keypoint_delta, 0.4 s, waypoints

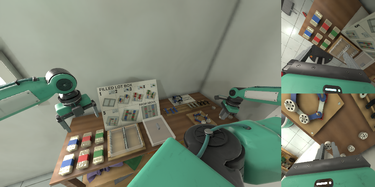R 600 537 466, 0 100 0, 29 0 96, 24. L -261 353 277, 0 100 0, 73 0 69, 110. Base. Camera 588, 0 58 82, 100 0 0

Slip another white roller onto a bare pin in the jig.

R415472533508500523494500476 L500500500499500500499500500
